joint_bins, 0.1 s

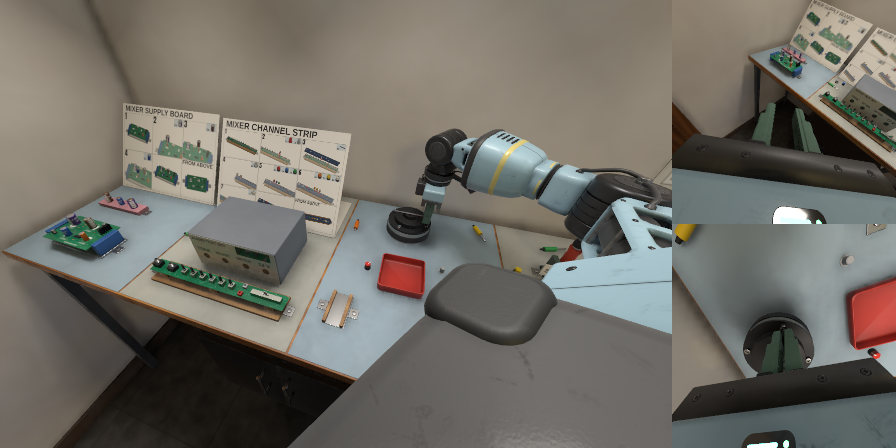R joints 60 79 -39 82 81 -89 -29, 424 -615 81, 0 -2 -100, -46 89 -1, 4. L joints 55 79 -28 121 63 -37 -156, 551 350 263, 85 -34 -41, -37 -93 0, 25. Torso joints 450. Base. Head -40 40. Camera 153 -55 534, 59 -49 -64, -64 -76 0

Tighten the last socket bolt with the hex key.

127 128 130 127 128 128 169 1 128 128 128 128 128 128 128 59 128 128 128 128 128 128
